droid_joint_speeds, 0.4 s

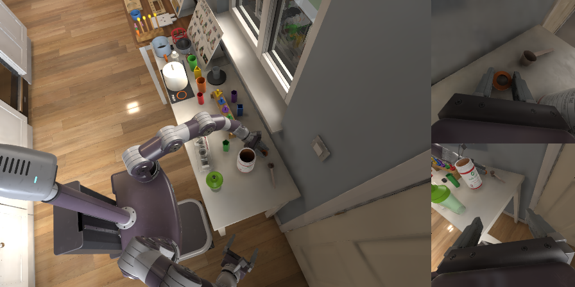R joints 45 0 55 110 -98 -55 -161, 378 -248 189, 61 54 -58, 66 -75 0, 94. L joints 13 79 7 60 -89 -46 -137, 668 167 18, 55 -61 -57, -74 -67 1, 41. Torso joints 723. Base. Camera 307 -255 1228, 9 42 -90, 95 -30 -5

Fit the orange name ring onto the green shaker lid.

[-0.01, 0.00, 0.00, 0.00, 0.01, 0.00, 0.00, 0.00, 0.12, -0.45, 0.09, 0.38, -0.07, -0.07, -0.04, 0.67, 0.000, 0.000, 0.000, 0.000]
